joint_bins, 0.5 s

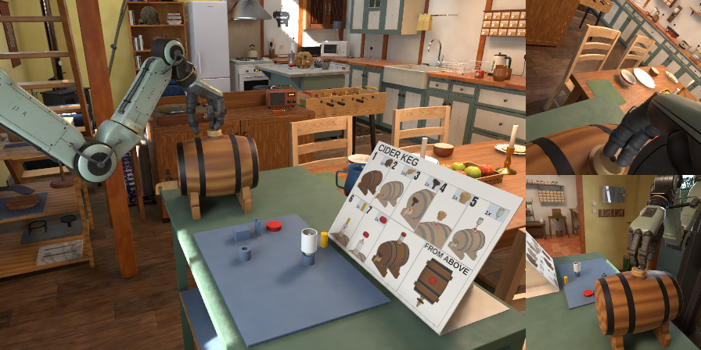R joints -20 35 106 1 -103 -1, 668 242 274, 1 1 -100, 92 38 2, 50, tips 20 21 149, 31 90 150, 8 91 149, -14 49 80. Torso joints 749. Camera 316 -917 569, 40 84 -36, 90 -43 -1

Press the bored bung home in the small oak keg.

129 125 125 128 134 128 112 128 128 128 128 128 128 128 128 128 128 128 128 128
